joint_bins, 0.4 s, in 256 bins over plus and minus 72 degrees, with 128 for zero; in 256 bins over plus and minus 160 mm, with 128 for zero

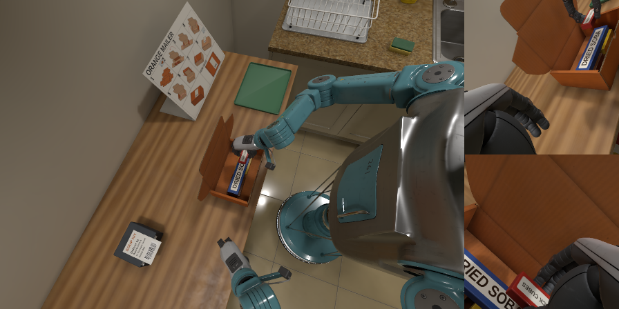R joints 54 18 -63 106 20 -96 65, 483 -46 1010, 0 0 -100, 100 0 0, 25, tips 15 26 125, 21 66 125, 4 66 126. L joints 52 80 -59 128 66 -52 22, 404 285 1052, 0 0 -100, -87 50 0, 40, tips 15 -19 124, 21 -74 126, 4 -74 125. Torso joints 407. Base. Camera 378 243 1762, 18 -34 -92, -94 -32 -7

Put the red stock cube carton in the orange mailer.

131 115 124 117 125 127 131 27 128 128 128 128 128 128 128 128 128 128 128 128 128 128 128 128 105 128 128 128 128 128 128 128 128 128 128 128 128 128
